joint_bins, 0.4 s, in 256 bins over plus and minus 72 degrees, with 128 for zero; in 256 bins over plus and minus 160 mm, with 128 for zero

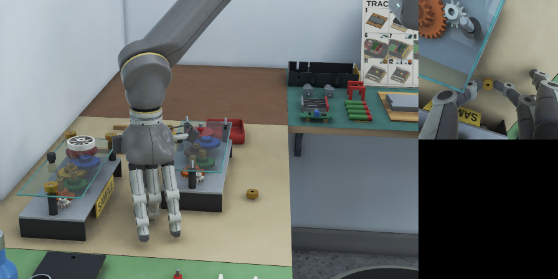R joints -28 83 13 49 -33 58 -88, 648 395 28, 0 0 -100, -40 92 0, 20, tips 0 -23 175, 30 94 177, 0 20 178, -30 105 172. Torso joints 900. Base. Camera 400 1452 603, 11 -92 -37, -99 -13 1

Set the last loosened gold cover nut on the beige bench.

128 129 128 127 128 128 128 9 128 128 128 128 128 128 128 128 128 128 128 128 128 128 128 128
